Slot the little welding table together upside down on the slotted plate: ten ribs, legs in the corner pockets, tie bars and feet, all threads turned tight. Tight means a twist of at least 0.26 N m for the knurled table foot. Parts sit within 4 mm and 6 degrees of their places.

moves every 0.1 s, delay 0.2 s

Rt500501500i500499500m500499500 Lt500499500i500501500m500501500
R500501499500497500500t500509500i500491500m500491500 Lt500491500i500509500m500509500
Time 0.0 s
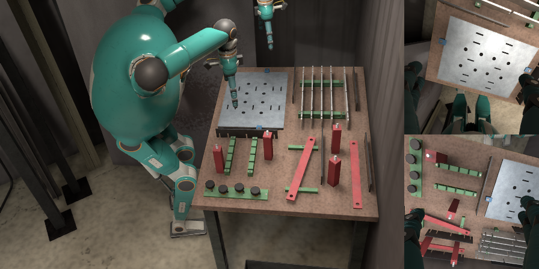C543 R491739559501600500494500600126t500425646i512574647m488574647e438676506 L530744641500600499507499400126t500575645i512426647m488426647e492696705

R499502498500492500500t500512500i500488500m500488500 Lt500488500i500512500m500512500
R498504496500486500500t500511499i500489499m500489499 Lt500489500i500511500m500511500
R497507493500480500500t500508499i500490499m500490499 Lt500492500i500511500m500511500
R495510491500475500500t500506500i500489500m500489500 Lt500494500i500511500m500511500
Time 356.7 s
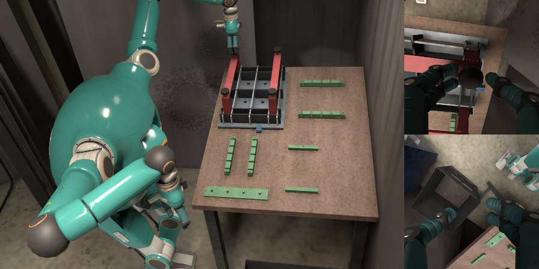C543 R446747437501600500449501586039t500471646i512527647m488527647e384694395 L498769663501600499512501599036t500528645i512474647m488474646e426689659

L499500499499445500500
L500500500499445500500e500500500
L500500500500445500500
L500500499500453500500
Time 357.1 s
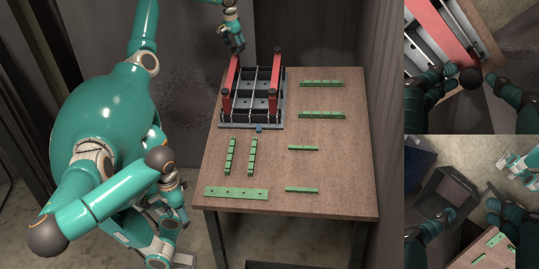C543 R446747437501600500449501586039t500471646i512527647m488527647e384694395 L497769663501600499435502576036t500528645i512474647m488474646e426687658

L500500499500474500500
hold
L500500500500499500500
Lt500495500i500505500m500505500
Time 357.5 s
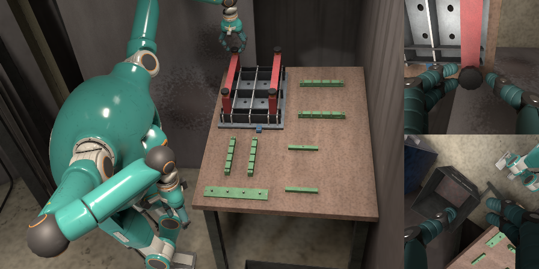C543 R446747437501600500449501586039t500471646i512527647m488527647e384694395 L497769662501600499402501521036t500528645i512474647m488474646e426687657

hold
Li500505500m500505500
Lt500497499i500503499m500503499
Lt500486495i500510496m500511496
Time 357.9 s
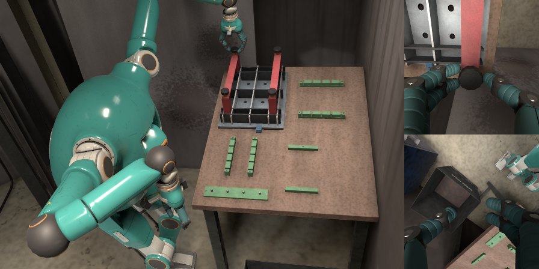C543 R446747437501600500449501586039t500471646i512527647m488527647e384694395 L497769662501600499402501521029t500524645i512478647m488477647e426687657

Lt500480491i500515494m500516494
Lt500482493i500513496m500515495
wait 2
L500500501500523500500
L500500501500546500500t500483494
L500500501500555500500t500484494
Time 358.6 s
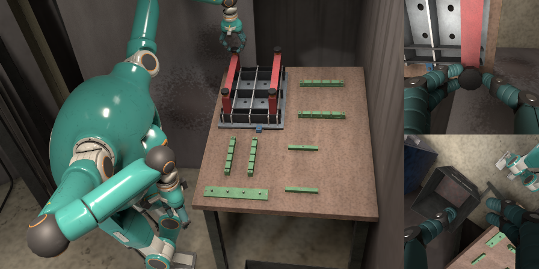C543 R446747437501600500449501586039t500471646i512527647m488527647e384695395 L497769662501600499403502525024t500521644i512481646m488479646e426687657

L501500501500556500500e499506503
L501500500500556500500
L501500500500556500500i500511497m500513496
L501500500500556500500t500484495i500510497
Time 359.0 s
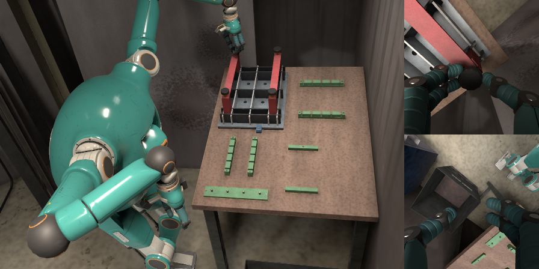C543 R446747437501600500449501586039t500471646i512527647m488527647e384695395 L497769663501600498452502588024t500522644i512481646m488479646e426688658

L501500500500555500500t500485495
L501500500500555500500
L501500499500556499500
L501500499500556499500t500486495i500509497m500512496e498504502
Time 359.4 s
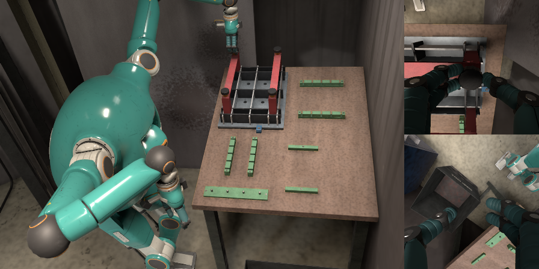C543 R446747437501600500449501586039t500471646i512527647m488527647e384695395 L498769663501600499533501594025t500522645i512481646m488479646e426689658

L501500499500555500500t500485495i500510497
L501500499500556500500t500486495i500509497
L501500499500556500500t500485494i500510496m500513496
L500500498500556500500t500487496i500508498m500511497
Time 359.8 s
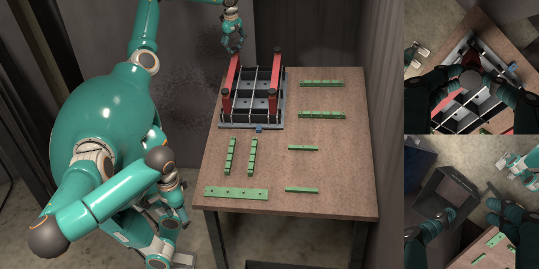C543 R446747437501600500449501586039t500471646i512527647m488527647e384695394 L498769663501600499588500548025t500522645i512481646m488479646e426691659

L500500498500556500500
L500500499500555500500t500485495i500510497m500512496
L500500499500555500500t500487495i500509497e498504502
L499500499500556500500t500488496m500511497
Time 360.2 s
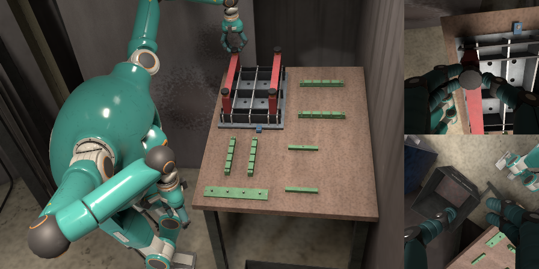C543 R446747437501600500449501586039t500471646i512527647m488527647e384695394 L498769663501600499594499467025t500522645i512481646m488479646e426691659

L499500499500556500500i500508498
L499500499500555500500
L499500500499556500500
L499500500499556500500t500489496m500510497
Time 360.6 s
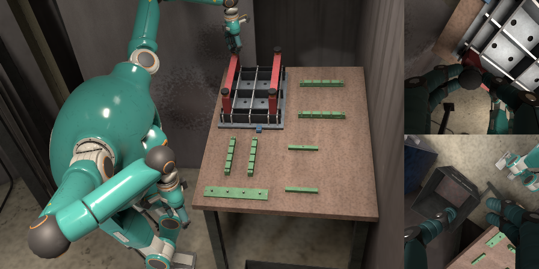C543 R446747437501600500449501586039t500471646i512527647m488527647e384695394 L498769662501600499539499408025t500522645i512481646m488479646e425692660

L499500500500556500500
L499500500500556500500i500507498e498503502
L499500501500556500500t500492498i500505499m500508498
L499500501500555500500t500497499i500502499m500503499
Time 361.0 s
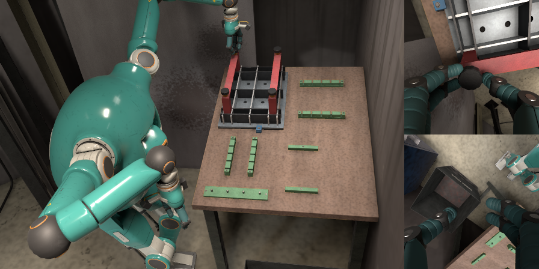C543 R446747437501600500449501586039t500471646i512527647m488527647e384695394 L498769662501600499448500415025t500522645i512481646m488478646e425692660

L499500500500552500500t500501500i500499500m500499500
L500500500500531500500t500502500i500498500m500498500
L500500500500506500500t500503500i500497500m500497500
L500500500500478500500t500503500i500497500m500497500
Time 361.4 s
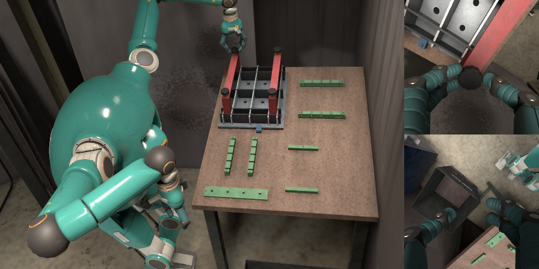C543 R446747437501600500449501586039t500471646i512527647m488527647e384695395 L497769662501600499403501474028t500523645i512479646m488477647e424693660

L500500500500456500500
L501500500500446500500m500499500e501502500
L501500500500444500500i500498500
L501500499500445500500t500501500
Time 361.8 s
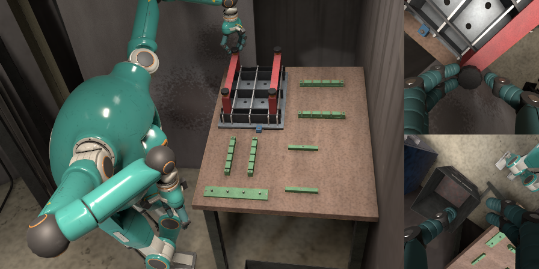C543 R446747437501600500449501586039t500471646i512527647m488527647e384695395 L497769662501600499422500438034t500526645i512476646m488474647e424692660

L501500500500444500500i500498500
L501500500500444500500
L501500500500445500500
L501500500500445500500
